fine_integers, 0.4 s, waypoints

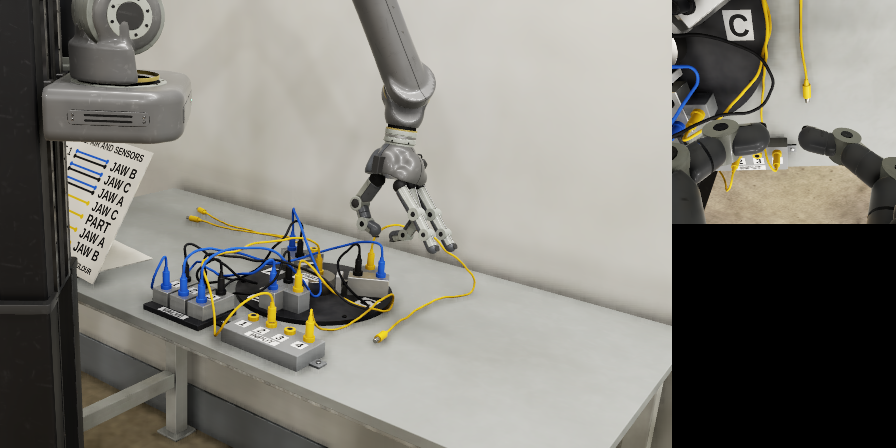R 525 84 178, -11 -13 -99, 69 -73 2, 22, tips 0 -24 158, 30 125 157, 0 22 160, -30 124 157. Base. Camera 249 -1306 636, 13 95 -30, 99 -11 6
52519,8436,17838,28348,11259,-2290,2248,0,-2383,15772,3034,12484,15691,0,2196,16001,-3034,12449,15697,0,0,0

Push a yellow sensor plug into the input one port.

52561,2447,8008,26386,13147,-3991,2215,0,-2395,15763,3034,12481,15702,0,2252,15947,-3034,12439,15740,2,0,-3
